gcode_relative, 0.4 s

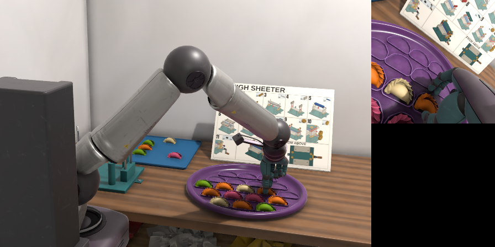R 467 -421 23, 0 0 -100, 100 -5 0, 40, tips 15 19 124, 24 75 126, 6 74 125, -10 41 64, -22 40 57. Base. Camera -701 -413 547, 94 20 -28, 22 -98 3

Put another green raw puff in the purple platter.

G91 G1 X9.9 Y21.4 Z40.1 A0.1 B0.0 C-0.5 S39.9
M100 (ring) 0.0 -1.0 1.5
M100 (little) 0.5 -1.1 1.8
